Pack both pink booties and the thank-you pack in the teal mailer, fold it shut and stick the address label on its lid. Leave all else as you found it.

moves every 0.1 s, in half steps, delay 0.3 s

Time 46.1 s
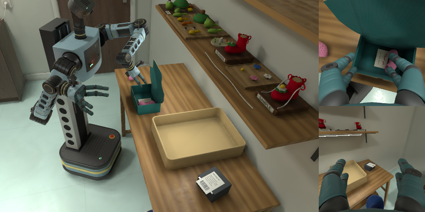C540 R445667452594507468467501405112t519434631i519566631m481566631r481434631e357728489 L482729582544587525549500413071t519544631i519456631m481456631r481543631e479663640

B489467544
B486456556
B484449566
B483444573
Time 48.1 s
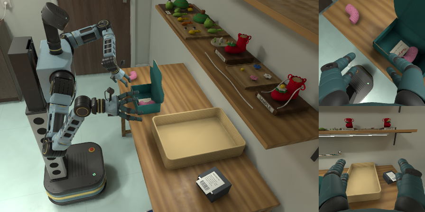C540 R487667446598507519519501402112t519434631i519566631m481566631r481434631e392728435 L454729578525586543586500449071t519544631i519456631m481456631r481543631e422663626

hold
hold
L502502529500496500500t500503500i500497500m500497500r500503500
L506504562500492500500
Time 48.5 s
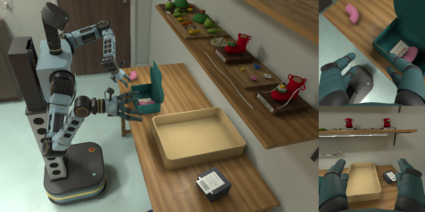C540 R487667446598507519519501402112t519434631i519566631m481566631r481434631e392728435 L454729578525587543586500449071t519544631i519456631m481456631r481543631e422663627

L512508601500488500500t500502500
L515510626500484500500
L517512638500484500500
L518512643500482500500
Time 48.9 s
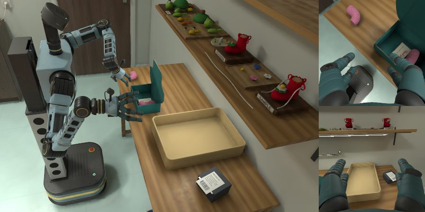C540 R487667446598507519519501402112t519434631i519566631m481566631r481434631e392728435 L455729585524587544588500452076t519546631i519454631m481454631r481546631e419663632

L519514647500482500500
L519516647500482498500
L519520647502480498500
L518528645502480498500e442512548
